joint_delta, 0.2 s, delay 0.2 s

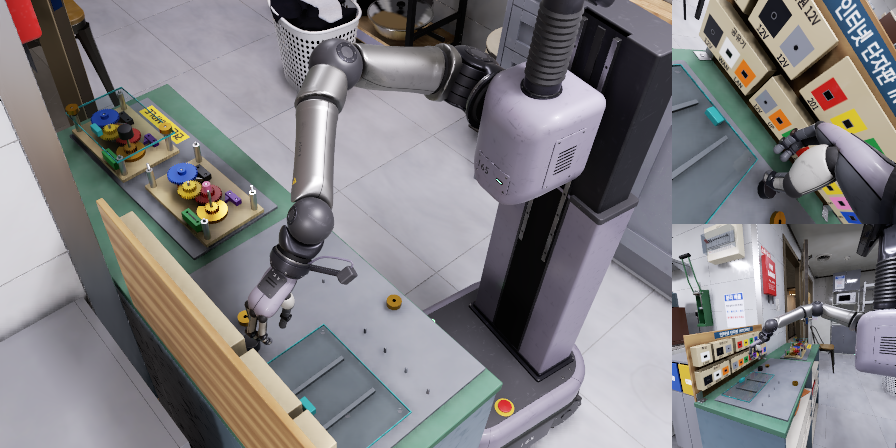R joints 113 14 60 81 -97 -49 62, 601 48 108, 0 -1 -100, 98 21 0, 23, tips 13 22 104, 20 57 105, 5 57 105, -9 34 55. Torso joints 657. Base. Camera 845 648 1054, -35 -58 -74, -85 52 0

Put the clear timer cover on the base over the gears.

R430301509302519468541500t500500500i500501500m500501500r500500500 B500500500
